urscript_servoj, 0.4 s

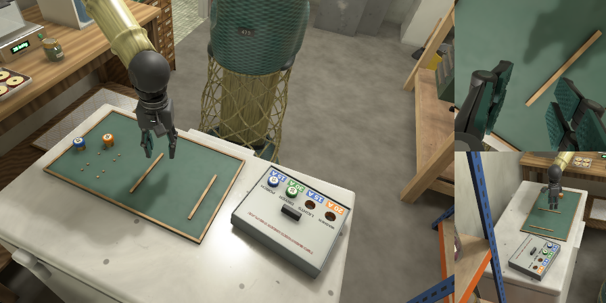R joints 126 29 43 108 -65 -56 44, 708 -117 104, 1 1 -100, 25 -97 -1, 48. Torso joints 636. Base. Camera 1206 153 694, -67 -12 -73, -24 97 7
servoj([2.1932, 0.5087, 0.7471, 1.8935, -1.1349, -0.9833, 0.7711])
rq_move(146)
set_torso([0.636])
set_base([0.000, 0.000, 0.0000])

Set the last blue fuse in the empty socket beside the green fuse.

servoj([2.2079, 0.7212, 0.7182, 1.9190, -1.2203, -1.0719, 0.2201])
set_base([0.000, 0.000, 0.0001])
